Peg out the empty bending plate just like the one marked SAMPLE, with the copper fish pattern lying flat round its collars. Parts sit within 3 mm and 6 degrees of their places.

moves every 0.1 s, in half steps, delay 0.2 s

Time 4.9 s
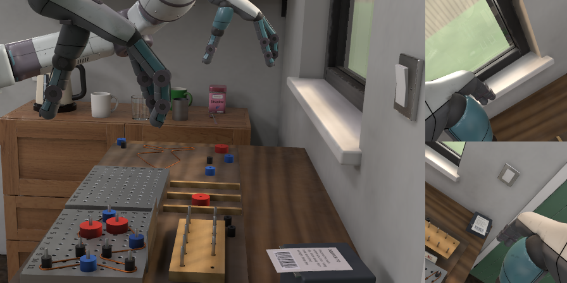C515 R464538429501600500600499500119t521486652i530630654m506630655e337526396 L514535571500600499400500500119t522514652i530370654m506370654e438530663

hold
Li499500500m500502500
Li497500500m500524498
Li495500500m500553482
Li493500499m502566454
Lm503548449
Lm502521464
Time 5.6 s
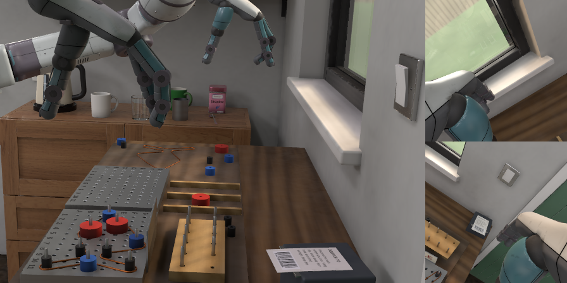C515 R464538429501600500600499499119t521486652i530630654m506630655e337526396 L514535571500600500400500500102t522514652i526371653m506411644e438530663

hold
Lm500502492
Lm500500494
Ri499500500m500498500
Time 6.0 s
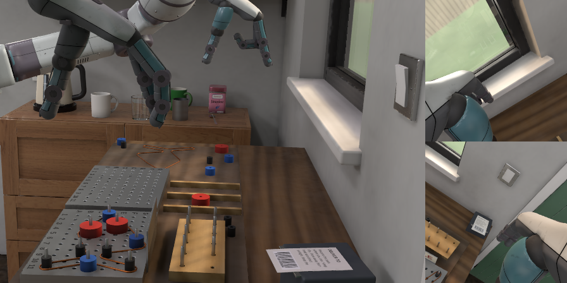C515 R464538429501600500600499499119t521486652i530630654m506630655e337526396 L514535571500600500400500500084t522514652i522374654m508445599e438530663

Ri497500500m500476498
Ri494500500m501446482
Ri493500499m502434454
Rm502452449
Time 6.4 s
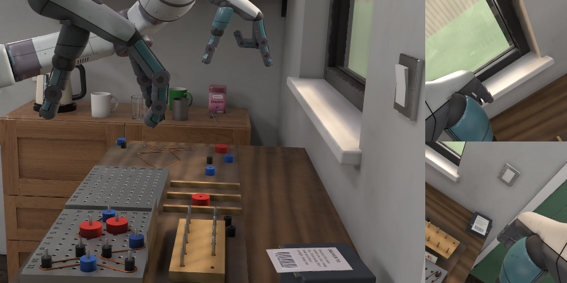C515 R464538429501600500600499499115t521486652i528629654m506615654e337526396 L514535571500600500400500500084t522514652i522374654m508445593e438530663

Rm502479463
Rm501495485
Rm500498492
Ri499499500m500500494 Li500501500
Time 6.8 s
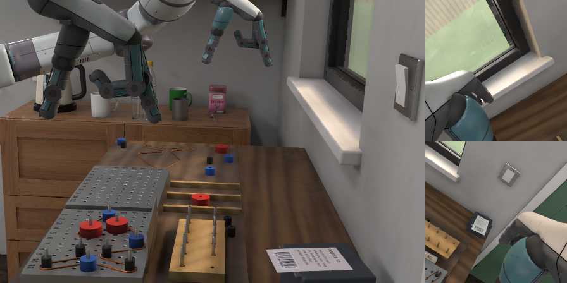C515 R464538429501600500600499499084t521486652i522626654m508555600e337526396 L514535571500600500400500500084t522514652i522374654m508445593e438530663

R502502504500498500500t500503501i499496500m500500496 L495500507500504500500t500497501i500504501
R505508511498496499500t500507501i500493500 L487502518503510500500t500493501i500506500
R507514522497494500500t500510501i500493499 L477504535503518500500t500490501i499506499
R510518531496492499500t500511501i500493499 L467504550503524500500t499489501i499507499
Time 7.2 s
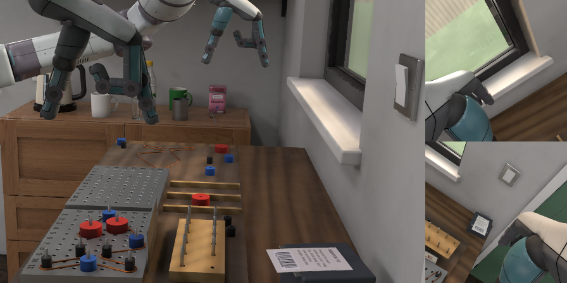C515 R464538429501600500600499500079t521488652i521619656m508554593e337526396 L513535572500600500400500502079t522512652i522381656m508445593e438530664

R514522542497490498500t500510500i500493499 L459504561504530498500t500490500i500508499
R518528550495486497500t500510500i500492500 L456506565506532499500t500490500i500509500
R519534556494484498500t500511500i500490500 L456506565506534499500t500489500i500510500e459522574
R520536558494484498500t500511500i500489500 L455506563506534499500t500489500i500510500e456520572
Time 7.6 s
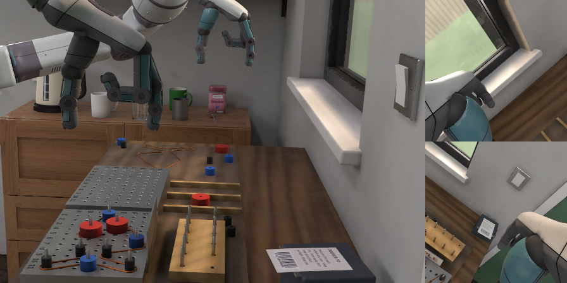C515 R467543436502600498600498507060t522501654i521610655m508554593e338525396 L506536583502600503402502521061t521499654i522390655m508445593e433534675

R520538561495482497500t500511500i500489500 L454506565506534499500t500489500i500511500e454524568
R521540560493482495500t500510500i500489500 L454508568506534499500t500490500i500505500e454528565
R523540561493482495500t500510500i501489500 L455504566504534498500t500492500i500504500e450524563
R521540560495482497500t500509500i501489500e515486503 L455504566504534498500i500508499m500500498e449524562
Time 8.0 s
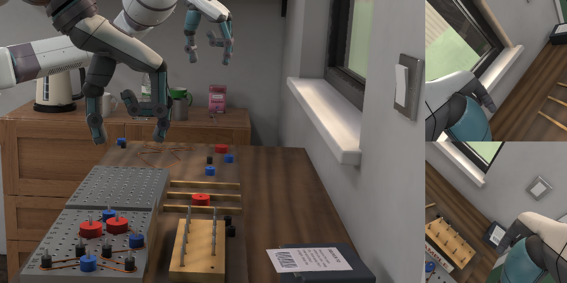C515 R471551449504600493598498520040t522515653i521597655m508554593e342520398 L496537597506600507410502544041t521485653i522403655m508445593e424539690

R521538560496484495500t500510500i501489500e526476511 L455504566504534498500t500502500i500502500m500501500e447524558
R521540560496484495500t500510500i501489500 L454506565504534498500t500499500e446528555
R521540560493482495500t500510500i501495500 L455506566502534497500m500500501e443524553
R521542560495482494500t500511500i501496500 L454508568502534497500
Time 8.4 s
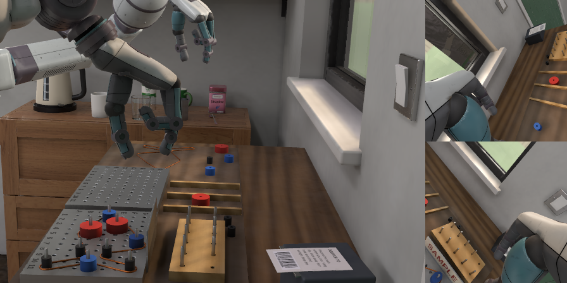C515 R476559461508599489595496532022t521526654i523583655m508554593e347514401 L487538611511599509424503565034t521481654i522407654m508446592e413544704

R521542560496484495500t500503499i501495499m500500499 L455508566502534497500
R520542558496484495500t501511496i502485496m500500497 L457506563502532497500
R520542558496484495500t500501500i499500500m500500501 L463504555501528498500
R521544557496482495500t500504500i500499500m500500501 L471504543501522498500
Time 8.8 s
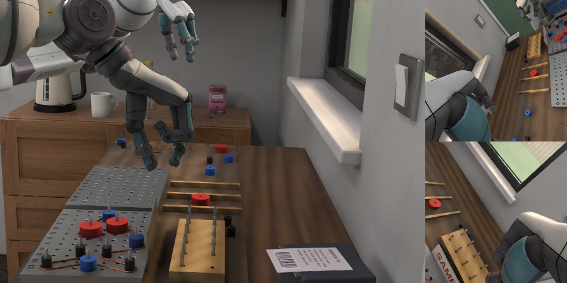C515 R481568474513598486590495544009t522536653i524576654m508554592e355508405 L477539624517598507443504582033t521479653i522405655m508446593e400550715

R521544557496484495500t501509498i501494498m500500497 L483502527502514501500
R520544554497484493500t499499501i499504501m500500501 L492502511
R520546554497484493500m500500501
R519546553497484493500t499494502 L501500498500500500500
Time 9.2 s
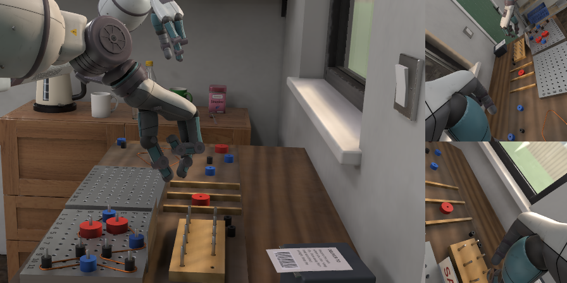C515 R485577486518597484584494554000t523545651i525568652m508554591e365503410 L472540632520598505455504589033t521479653i522405655m508446593e392553720

R517544549497486493500
R514540542496488495500i500501500
R513536534498490496500
R509534526500492497500
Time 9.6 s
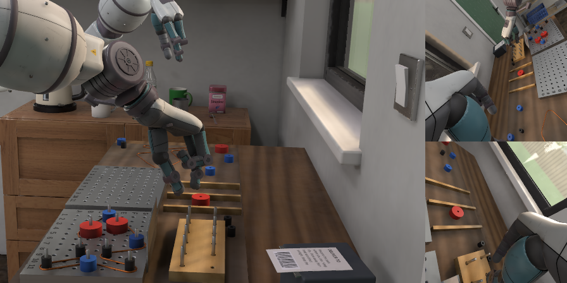C515 R489586497523596484577492563006t521539653i523577655m508554593e375500416 L472540632520598506455504589033t521479653i522405655m508446593e392553720

R506530516501494498500
R503524507
R502514501
R500506500501500498500
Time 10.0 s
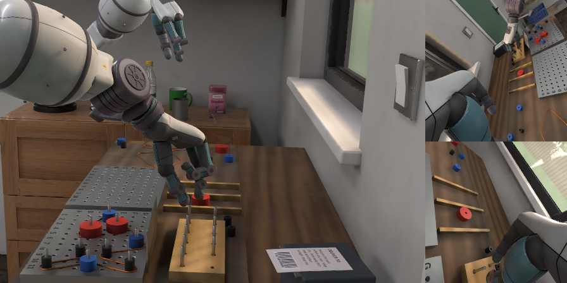C515 R491593502525595484573492568006t521539653i524577655m508554593e381501419 L472540632520598506455504589033t521479653i522405655m508446593e392553720

hold
hold
R500502500
R498508503
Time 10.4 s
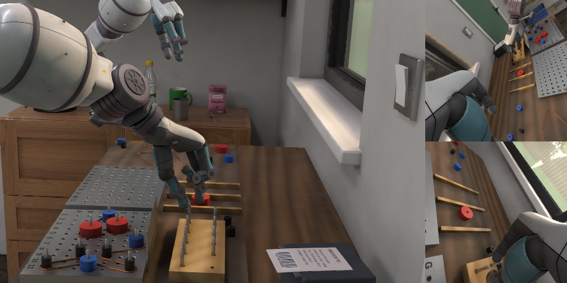C515 R491595502526595485573491568006t521539653i524577655m508554593e382502418 L472540632520598505455504589033t521479653i522405655m508446593e392553720

R497516505
R497522505
R499522502t500502500i500499500
R500518500t500505500i500496500
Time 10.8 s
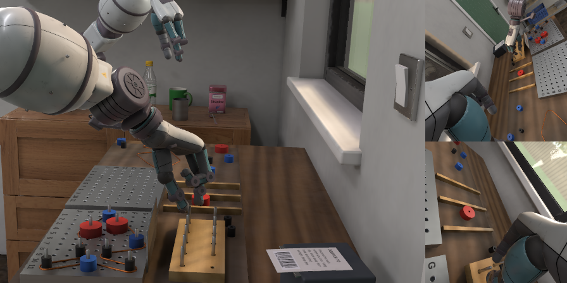C515 R490597503526595485573491568006t521539653i524577655m508554593e383503418 L472540632520598505455504589033t521479653i522405655m508446593e392553720

R500512500t500505500
Rt500505500i501496500
Rt500505500i501496500
Rt500504500i501496500
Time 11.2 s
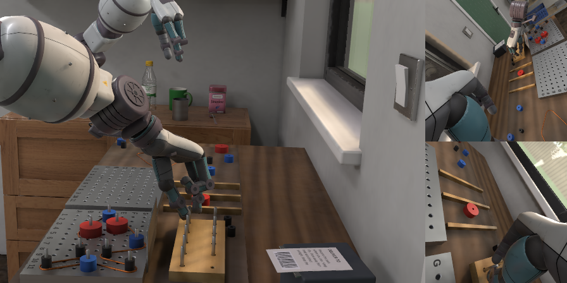C515 R490600503526595485573491568000t522543653i524574655m508554593e384505418 L472540632520598505455504589033t521479653i522405655m508446593e392553720

Rt500505500i500496500
Rt500500499i500499500
R500496500t500503499i500497499m500500499
R500492500t501506498i501494498m500499496
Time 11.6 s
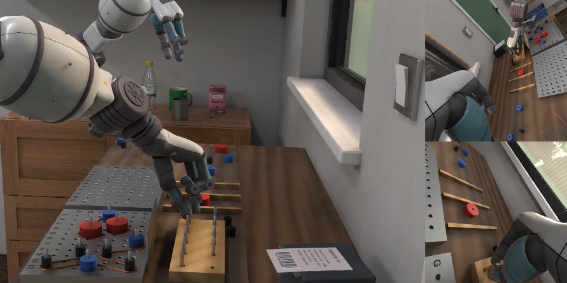C515 R490600503526595485573491568000t521547654i524571655m508554593e384505418 L472540632520598505455504589033t521479653i522405655m508446593e392553720

R500488500
R500484500m500500496
R498474503t500506498i501494498m500500496
R496462509m500500496
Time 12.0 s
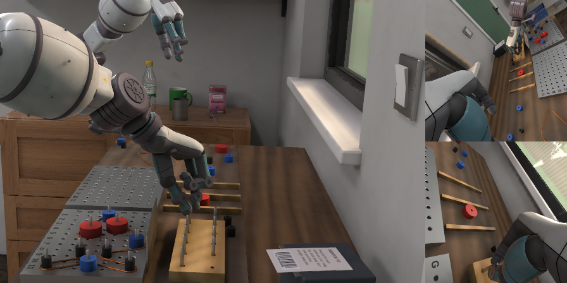C515 R490598503526595485573491568000t522548653i525570655m508554589e384504418 L472540632520598505455504589033t521479653i522405655m508446593e392553720

R485452528m500500496
R473450552i501494498m500500496
R462458574m500500496e506468526
R456470586e515470530 Le496496502
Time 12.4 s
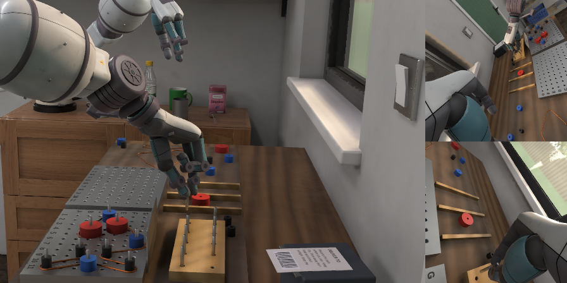C515 R488590507526595485573490568000t521548653i525569655m508554584e382500420 L472540632520598505455504589033t521479653i522405655m508446593e392553720

R451482593t501507498m500501497
R450488594
R450494594e536476546
R451498596e547500534
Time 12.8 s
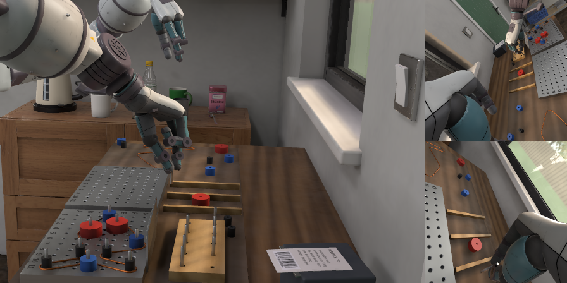C515 R478584525526595485573491568000t521548653i525569655m509555580e384493426 L472540632520598506455504589033t521479653i522405655m508446593e392552721

R450506594e561522529
R451510593e567526533
R451512593501500498500e574534538
R451514593e582544544
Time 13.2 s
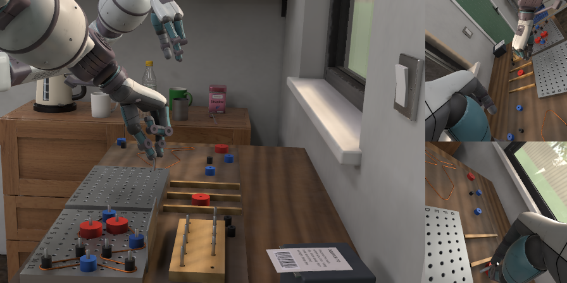C515 R468584545526595484573491568000t521548653i525569655m509555579e394491435 L472540632520598506455504589033t521479653i522405655m508446593e392552721

R452518591e584548550
R457522585e585556553
R462528571e576558549
R472528553e565564539
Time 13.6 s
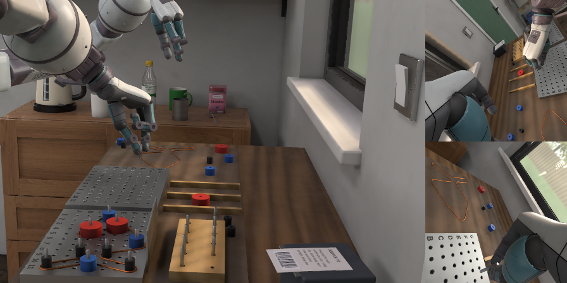C515 R457587565527595484573491567000t521548653i525569655m509555579e411499444 L472540632520598506455504589033t521479653i522405655m508446593e392552721

R483528534e554572521
R490526517e540572506
R497516505e521548498
Re507520497 L500500500
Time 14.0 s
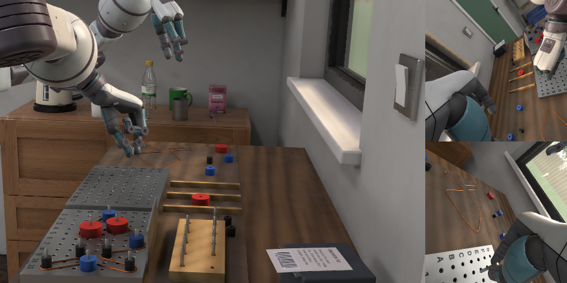C515 R452593575526595484573491567000t521548653i525569655m509555579e425512453 L472540632520598505455504589033t521479653i522405655m508446593e392552721

hold
hold
R499506502
R499514502e508520499
